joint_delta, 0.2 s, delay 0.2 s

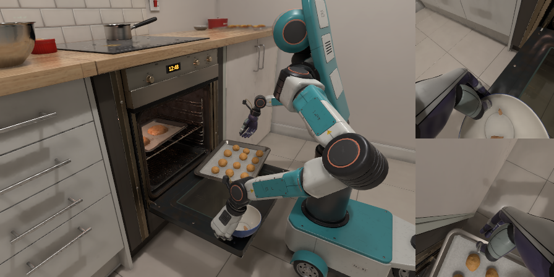R joints 27 54 -20 106 -124 64 -59, 556 -287 71, 28 75 -59, 8 -63 -77, 17, tips 15 31 122, 21 64 123, 4 64 123, -12 65 120, -28 66 108. L joints -51 46 30 125 34 -40 93, 271 421 52, 11 -50 -86, -39 -82 42, 3, tips 15 -38 121, 21 -56 121, 5 -57 123, -13 -51 120, -28 -53 107. Torso joints 21. Camera -61 1005 734, 50 -75 -44, -84 -55 -3

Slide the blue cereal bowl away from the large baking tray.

R500500500500500500500501t500500500i500500500r500500500l500501500 L503500498500497496501505t500502500i500498500m500497499r500498499l500498500
